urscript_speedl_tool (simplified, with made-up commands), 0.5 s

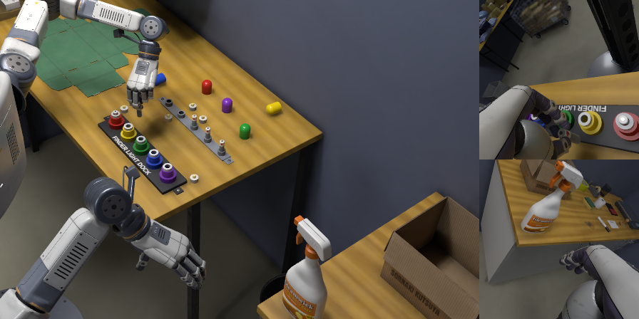R -82 1087 833, 0 100 0, 99 0 -12, 96, tips 15 -12 123, 21 106 124, 4 106 125, -13 107 122, -28 104 102. L -231 1268 1571, 1 100 1, 28 -1 96, 5, tips 15 -36 124, 24 -57 125, 6 -55 125, -10 -41 57, -22 -41 51. Base. Camera 1393, 3 69 73, 100 -5 0

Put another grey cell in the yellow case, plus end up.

right: speedl(in_tool([0.000, 0.000, 0.000, 0.00, 0.00, 0.00]), a=5)
right: rq_move(0)
right: set_thumb([0.000, 0.000, 0.000])
right: set_index([0.000, 0.000, 0.000])
right: set_middle([0.000, 0.000, 0.000])
right: set_ring([0.000, 0.000, 0.000])
right: set_little([0.000, 0.000, 0.000])
left: speedl(in_tool([0.026, -0.043, 0.025, 0.01, -0.01, 0.13]), a=5)
left: rq_move(255)
left: set_thumb([0.000, 0.000, 0.000])
left: set_index([0.000, 0.000, 0.000])
left: set_middle([0.000, 0.000, 0.000])
left: set_ring([0.000, 0.000, 0.000])
left: set_little([0.000, 0.000, 0.000])
set_base([0.000, 0.000, 0.000])
